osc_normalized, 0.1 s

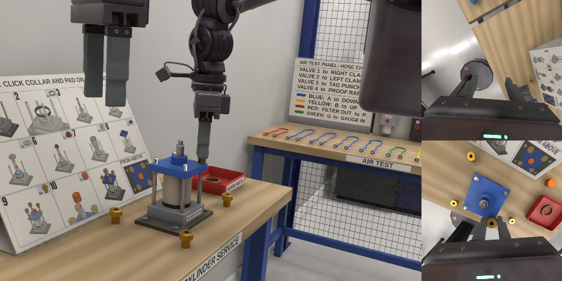R 449 -98 143, 0 0 -100, 53 -85 0, 24. L 378 276 292, 0 0 -100, 88 -48 0, 62. Base. Camera 26 678 358, 45 -87 -21, -88 -48 8

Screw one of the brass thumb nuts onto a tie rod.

[0.000, 0.000, 0.000, 0.000, 0.000, 0.000, 0.39, 0.000, 0.000, 0.000, 0.000, 0.000, 0.000, -0.12, 0.000, 0.000, 0.000]
